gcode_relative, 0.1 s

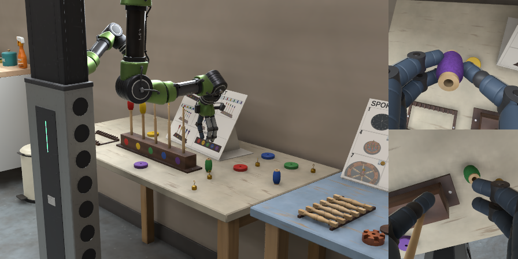R 393 -227 133, -3 -4 -100, -29 -96 5, 41, tips 0 -29 145, 12 29 146, -12 28 146. L 527 313 311, 59 17 -79, 0 -98 -21, 18, tips 0 17 145, 12 -19 146, -12 -17 146. Base. Camera -1171 -1645 740, 70 66 -26, 69 -73 0

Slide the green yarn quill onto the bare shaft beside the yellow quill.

T1 G91 G1 X-1.5 Y-6.5 Z-9.7 A0.0 B-0.1 C-0.6 S40.8
T2 G91 G1 X0.0 Y0.0 Z0.0 A0.0 B0.0 C0.0 S2.8
